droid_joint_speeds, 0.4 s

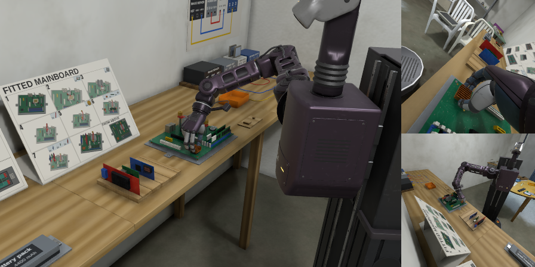R joints 64 100 -89 105 129 -49 -75, 321 -389 37, -3 3 -100, 55 84 1, 24, tips 12 21 104, 19 57 105, 5 58 104, -9 36 47, -18 35 42. Torso joints 603. Base. Camera 317 779 651, -1 -90 -43, -100 -1 5

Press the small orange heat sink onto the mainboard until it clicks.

[-0.01, -0.02, -0.02, -0.02, 0.01, 0.01, -0.03, 0.88, 0.000, 0.000, 0.000, 0.000, 0.000, 0.000, 0.000, 0.000, 0.000, 0.000, 0.000, 0.000, 0.000, 0.000, 0.000, 0.000, 0.000, 0.000, 0.000]
